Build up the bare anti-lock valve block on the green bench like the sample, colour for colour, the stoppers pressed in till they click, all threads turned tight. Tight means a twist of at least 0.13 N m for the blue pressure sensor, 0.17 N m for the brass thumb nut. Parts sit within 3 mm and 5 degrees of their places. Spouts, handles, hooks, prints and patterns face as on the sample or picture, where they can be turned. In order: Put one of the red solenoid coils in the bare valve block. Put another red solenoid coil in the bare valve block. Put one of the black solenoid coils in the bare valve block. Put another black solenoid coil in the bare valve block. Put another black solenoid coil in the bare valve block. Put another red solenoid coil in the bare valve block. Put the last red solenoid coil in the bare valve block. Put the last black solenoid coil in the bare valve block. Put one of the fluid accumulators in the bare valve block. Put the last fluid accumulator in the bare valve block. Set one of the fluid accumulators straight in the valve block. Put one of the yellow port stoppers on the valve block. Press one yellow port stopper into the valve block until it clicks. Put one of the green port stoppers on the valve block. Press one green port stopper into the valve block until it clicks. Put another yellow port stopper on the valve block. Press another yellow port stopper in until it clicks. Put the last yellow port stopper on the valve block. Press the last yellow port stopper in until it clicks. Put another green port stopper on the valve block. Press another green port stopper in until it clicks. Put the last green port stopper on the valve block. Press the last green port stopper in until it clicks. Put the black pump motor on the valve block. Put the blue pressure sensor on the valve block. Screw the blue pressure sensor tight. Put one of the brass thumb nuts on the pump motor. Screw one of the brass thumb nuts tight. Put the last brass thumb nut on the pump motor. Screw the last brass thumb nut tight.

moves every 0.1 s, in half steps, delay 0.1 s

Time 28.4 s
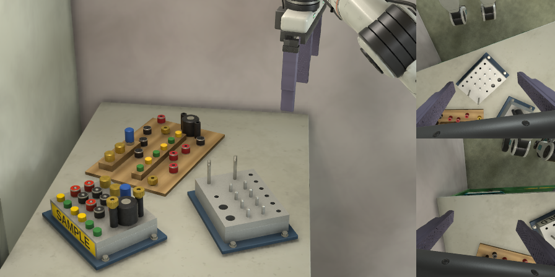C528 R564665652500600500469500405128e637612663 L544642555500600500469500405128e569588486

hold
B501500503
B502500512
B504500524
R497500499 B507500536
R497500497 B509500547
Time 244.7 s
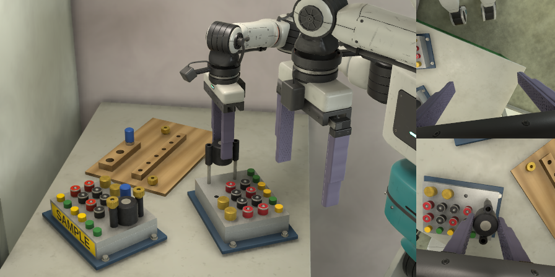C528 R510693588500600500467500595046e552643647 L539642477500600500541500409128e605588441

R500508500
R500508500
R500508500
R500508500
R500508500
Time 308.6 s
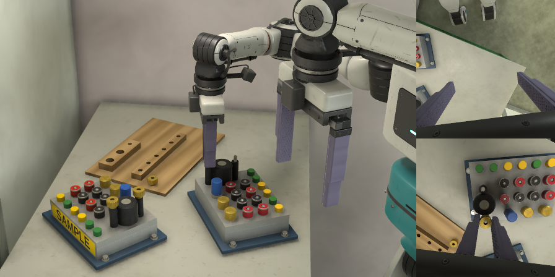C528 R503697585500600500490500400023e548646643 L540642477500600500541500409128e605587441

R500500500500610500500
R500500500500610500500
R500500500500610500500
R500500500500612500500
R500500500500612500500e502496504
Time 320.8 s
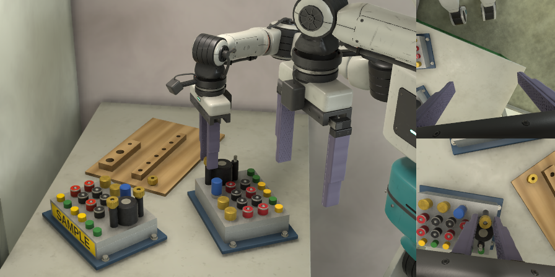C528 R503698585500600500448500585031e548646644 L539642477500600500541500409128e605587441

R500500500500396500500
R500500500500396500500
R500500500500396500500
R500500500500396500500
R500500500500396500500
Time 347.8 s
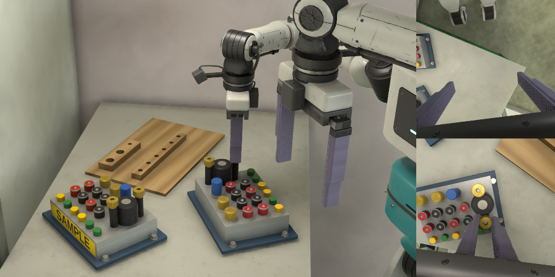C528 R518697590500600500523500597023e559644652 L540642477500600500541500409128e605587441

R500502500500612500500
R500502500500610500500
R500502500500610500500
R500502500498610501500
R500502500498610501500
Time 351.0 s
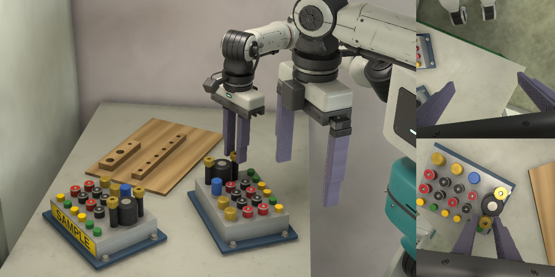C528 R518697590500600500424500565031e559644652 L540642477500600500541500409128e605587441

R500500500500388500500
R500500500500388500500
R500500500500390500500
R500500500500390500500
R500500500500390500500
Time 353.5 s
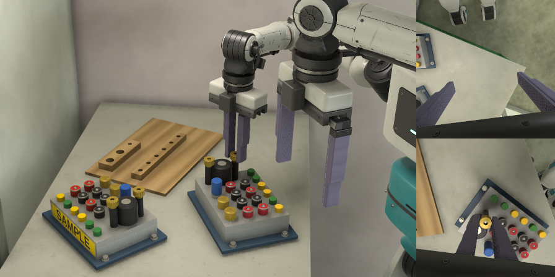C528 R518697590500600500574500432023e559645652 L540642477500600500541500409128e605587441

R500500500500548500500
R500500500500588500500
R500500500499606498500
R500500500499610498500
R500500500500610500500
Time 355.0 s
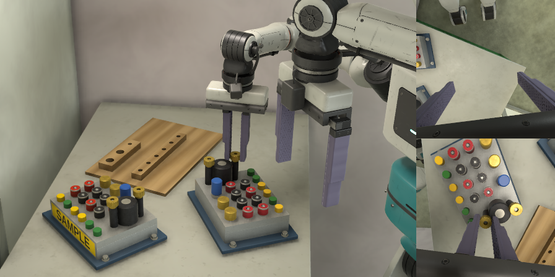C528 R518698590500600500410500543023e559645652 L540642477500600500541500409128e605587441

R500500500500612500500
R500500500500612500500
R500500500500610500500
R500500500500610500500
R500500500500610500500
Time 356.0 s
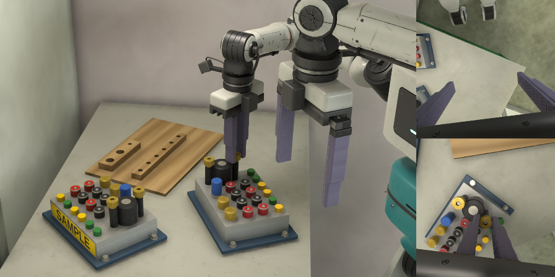C528 R518698590500600500582500558023e559645652 L540642477500600500541500409128e605587441

R500502500500610500500
R500502500500610500500
R500502500500602500500
R500502500500564500500
R500500500500524500500
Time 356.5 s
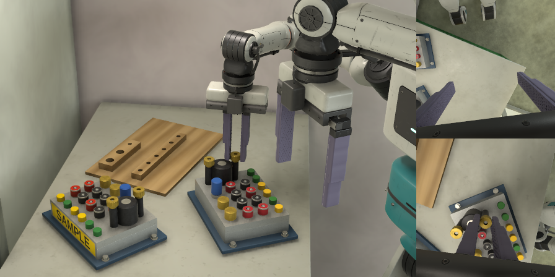C528 R518698590500600500596500473023e559644652 L540642477500600500541500409128e605586441

hold
hold
R500500500500500500510
R500500500500500500508
hold
hold
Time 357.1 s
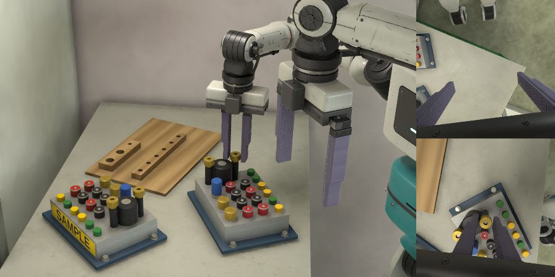C528 R518698590500600500596500470033e559644652 L540642477500600500541500409128e605586441

R500500500500492500500
R500500500500456500500
R500500500500418500500
R500500500500400500500
R500500500500396500500
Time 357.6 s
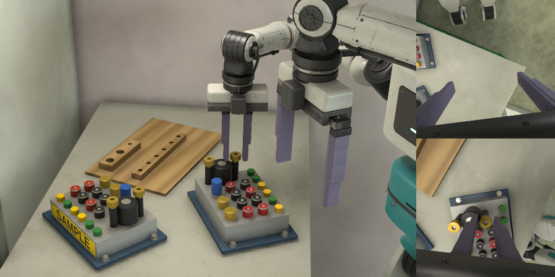C528 R518698590500600500598500521031e559644652 L540642477500600500541500409128e605586441

R500500500500396500500
R500500500500396500500
R498500501500396500500
R498500501500396500500
R500500500500396500500
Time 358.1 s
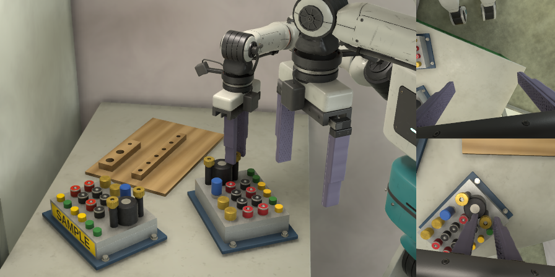C528 R518698590500600500537500593031e559645652 L539642477500600500541500409128e605586441

R502500499498396501500
R500500500498396501500
R500500500501396502500
R500500500501396502500
R500500500500396500500
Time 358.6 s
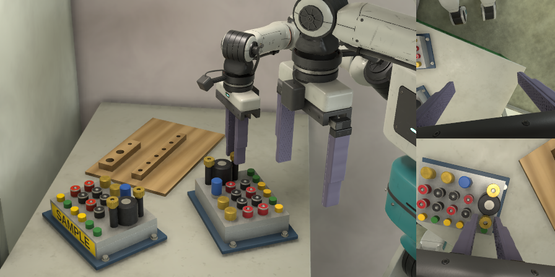C528 R518698590499600500443500582031e560644652 L539642477500600500541500409128e605586441

R500500500500396500500
R500500500500396500500
R500500500500396500500
R500500500500396500500
R500500500500396500500
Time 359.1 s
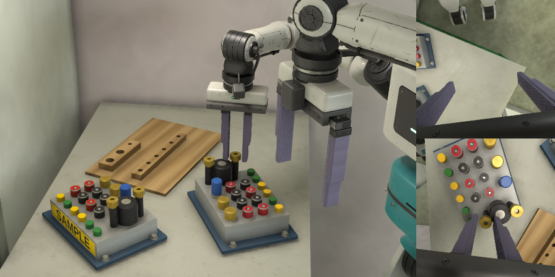C528 R518698590500600499400500498031e560644652 L540642477500600500541500409128e605586441

R500500500500396500500
R500500500500396500500
R500500500500396500500
R500500500501396502500
R500500500501396502500
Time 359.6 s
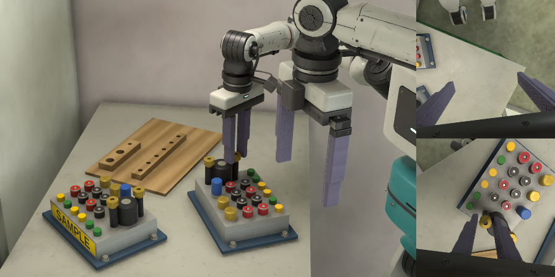C528 R518698590500600499446499416031e560644652 L539642477500600500541500409128e605586441

R500500500500396500500
R500500500502396499500
R500500500500396500500
R500500500500402500500
R501500502500440500500
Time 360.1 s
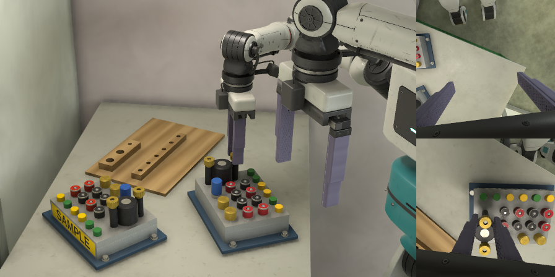C528 R518698590500600499538499408031e559645652 L540642477500600500541500409128e605586441

R500500500500480500500
hold
R498500501501500502500
hold
hold
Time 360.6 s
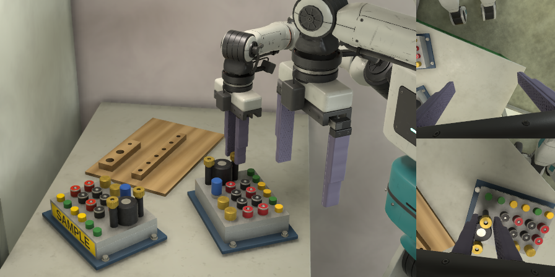C528 R518698590499600500547500412031e560645652 L540642477500600500541500409128e605586441

R502500499500456500500
R500500500500420500482
R500500500500442500500
R500500500500480500500
hold
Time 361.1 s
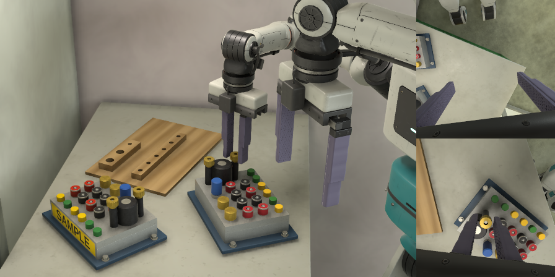C528 R518698590500600499577500436031e560644652 L539642477500600500541500409128e605586441

hold
hold
R500500500500508500500
R500500500500546500500
R500500500500586500500
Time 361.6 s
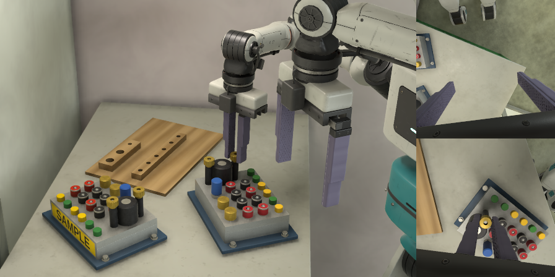C528 R518698590500600499567500425023e560644652 L540642477500600500541500409128e605586441

R500500500500604500500
R500502500499608498500
R500502500499608498500
R500502500499608498500
R500502500499610498500
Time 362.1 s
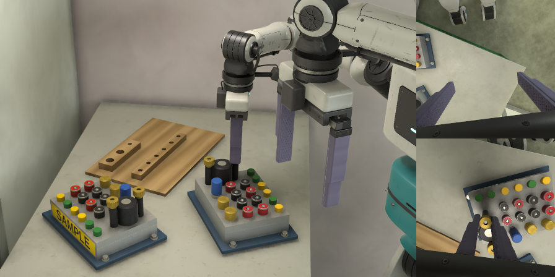C528 R518698590500600500473500404023e559645652 L540642477500600500541500409128e605586441

R500502500500610500500
R500502500500608500500
R500502500500608500500
R500502500500610500500
R500502500498610501500
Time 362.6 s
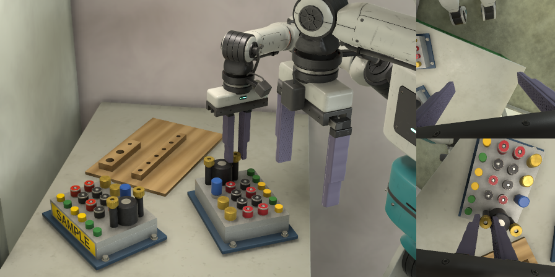C528 R518698590500600500404500473023e559645652 L540642477500600500541500409128e605586441

R500502500498608501500
R500502500500608500500
R500502500500608500500
R500502500500608500500
R500502500500610500500
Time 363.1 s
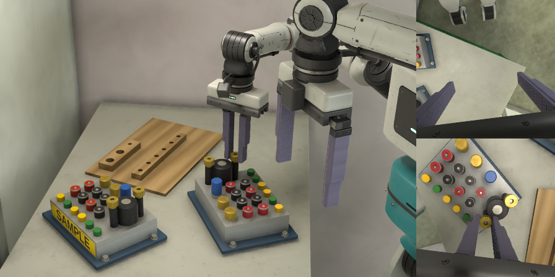C528 R518698590500600500427500568023e559645652 L540642477500600500541500409128e605586441

R500502500500610500500
R500502500498608501500
R500502500498608501500
R500502500500610500500
R500502500499610498500
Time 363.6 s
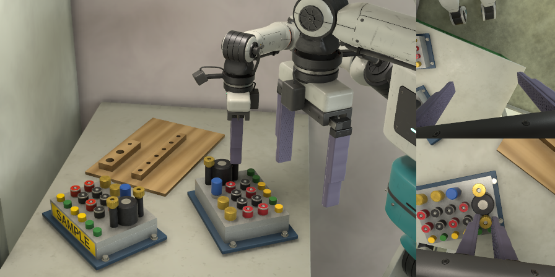C528 R518698590500600500521500598023e559645652 L540642477500600500541500409128e605586441

R500502500499608498500
R500502500500608500500
R500502500500608500500
R500502500500610500500
R500502500500610500500
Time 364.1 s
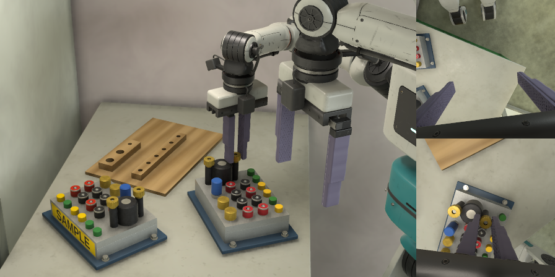C528 R518698590500600500594500533023e559645652 L540642477500600500541500409128e605586441

R500502500500600500500
R500502500500562500500
R500502500500524500500
hold
hold
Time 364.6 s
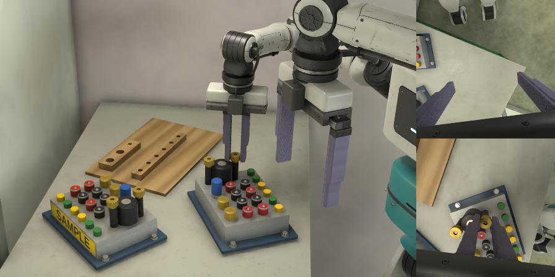C528 R518698590500600500599500484023e559645652 L540642477500600500541500409128e605586441

R500502500500498500510
R500502500500498500508
hold
hold
R500500500500492500500
R500498500500456500500
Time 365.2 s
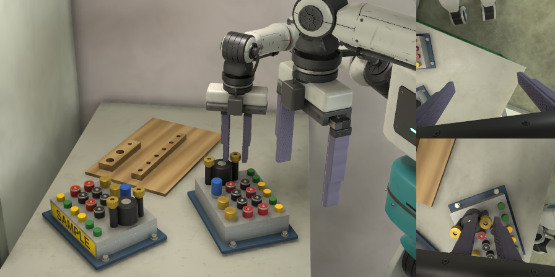C528 R518698590500600500599500487031e559645652 L540642477500600500541500409128e605586441

R500498500500418500500
R500500500500400500500
R500500500500396500500
R500500500500396500500
R500500500500396500500
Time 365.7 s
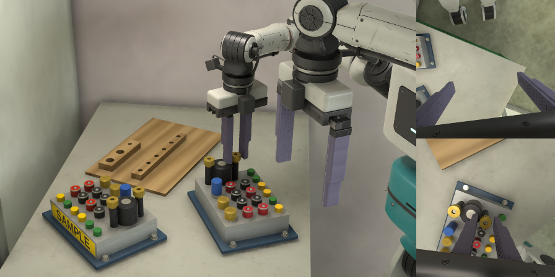C528 R518698590500600500573500568031e559645652 L540642477500600500541500409128e605586441

R500500500498396501500
R500500500498396501500
R500500500500396500500
R498500501501396502500
R498500501501396502500
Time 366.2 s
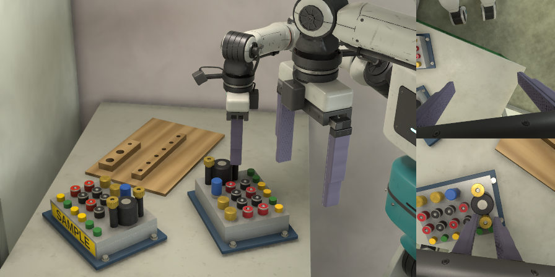C528 R518698590500600500484500599031e560645652 L539642477500600500541500409128e605586441

R500500500500396500500
R500500500500398500500
R500500500500398500500
R500500500500396500500
R500500500500396500500
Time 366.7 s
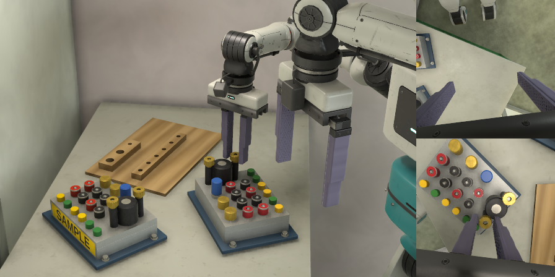C528 R518698590500600499409500542031e560645652 L540642477500600500541500409128e605586441

R500500500500396500500
R500500500500396500500
R500500500500396500500
R500500500500396500500
R500500500501396502500
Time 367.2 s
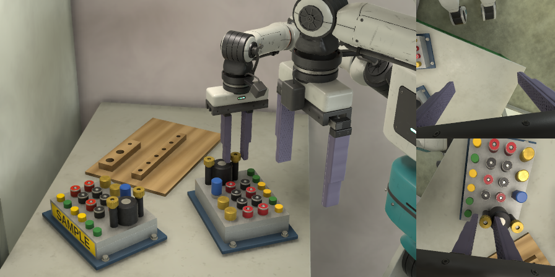C528 R518698590500600499415500448031e560645652 L540642477500600500541500409128e605586441

R500500500501396502500
R500500500500396500500
R500500500502398499500
R500500500500398500500
R500500500500404500500
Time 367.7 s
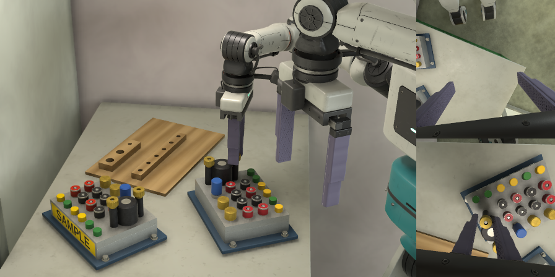C528 R518698590500600499495499400031e559645652 L539642477500600500541500409128e605586441

R500500500500440500500
R500500500500478500500
hold
R500500500500500500482
hold
hold
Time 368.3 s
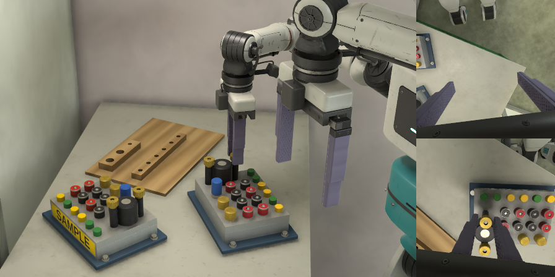C528 R518698590500600499522499402031e559645652 L540642477500600500541500409128e605586441

hold
hold
hold
R500500500501508502500
R500500500501544502500
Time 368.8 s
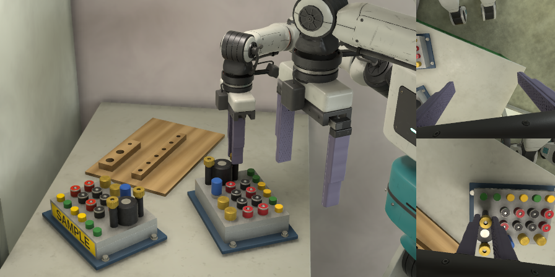C528 R518698590500600499520500402023e559645652 L539642477500600500541500409128e605586441

R500500500500582500500
R500500500500600500500
R500500500500602500500
R500500500499604498500
R500500500499604498500
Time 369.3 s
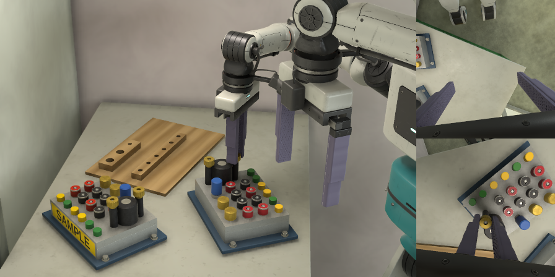C528 R518698590500600500437500422023e559646652 L540642477500600500541500409128e605586441

R500500500500604500500
R500500500500604500500
R500500500500604500500
R500500500500604500500
R500500500500604500500
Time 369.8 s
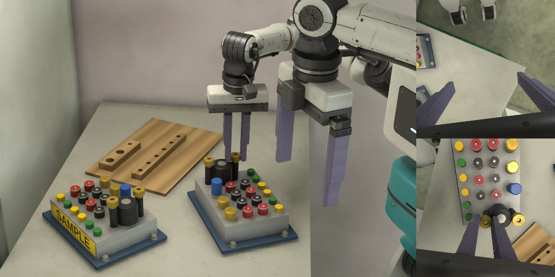C528 R518698590500600500400500509023e559646652 L540642477500600500541500409128e605586441

R500500500500604500500
R500502500500602500500
R500502500498604501500
R500502500500606500500
R500500500500606500500
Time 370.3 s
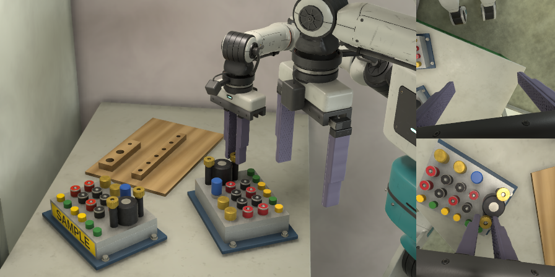C528 R518698590500600500451500587024e559645652 L540642477500600500541500409128e605586441

R498500501500606500500
R500500500500606500500
R500500500500606500500
R500500500500606500500
R500502500500608500500
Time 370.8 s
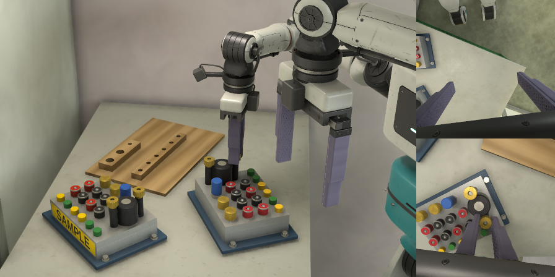C528 R518698590500600500545500589023e559646652 L539642477500600500541500409128e605586441

R500502500500606500500
R500502500500606500500
R500500500500606500500
R500500500500606500500
R500500500498598501500
